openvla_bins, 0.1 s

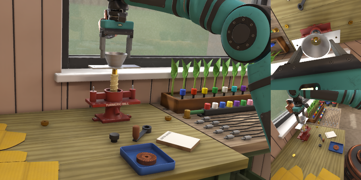R -72 -128 1077, -7 97 23, -89 5 -46, 89. Camera 372, 7 -97 -23

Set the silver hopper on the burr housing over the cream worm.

128 131 129 128 128 128 199
